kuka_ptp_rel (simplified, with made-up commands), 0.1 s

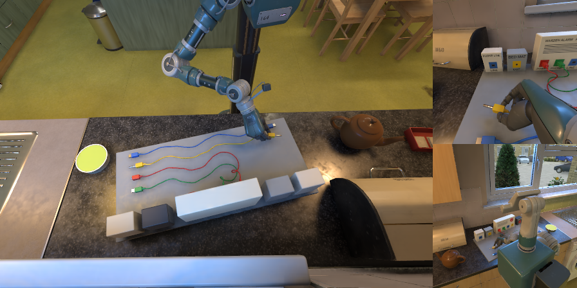R joints 11 47 -31 121 26 -52 79, 499 -100 55, 17 60 -78, 96 -29 -1, 4, tips 15 31 124, 16 58 126, 6 44 68, -10 40 60, -21 40 55. Torso joints 801. Base. Camera 849 -387 769, -45 9 -89, 23 97 -3

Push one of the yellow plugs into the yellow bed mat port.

PTP_REL {A1 0.80, A2 -3.16, A3 0.56, A4 0.34, A5 -5.11, A6 -5.70, A7 4.24}
GRIP(0.0)
SET_middle({middle_x 0.0, middle_y 0.0, middle_z -0.9})
